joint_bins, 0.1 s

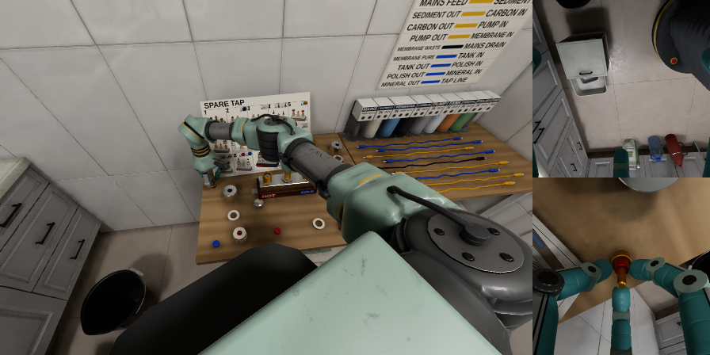R joints 74 12 -90 49 -128 93 98, 625 -117 42, 0 0 -100, -5 100 0, 20, tips 0 -18 146, 15 9 147, -16 9 147. L joints 113 77 -89 123 -123 135 -91, 344 386 337, 0 0 -100, 0 -100 0, 142, tips 0 82 147, 71 -41 147, -71 -41 147. Torso joints 401. Base. Head -32 50. Camera 92 -38 651, 54 -34 -77, -53 -85 0

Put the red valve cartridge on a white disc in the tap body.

128 128 128 128 128 128 128 21 128 128 128 128 128 128 128 128 128 128 128 128 128 128 128 128 255 128 128 128 128 128 128 128 128 128 128 128 128 128 128 128
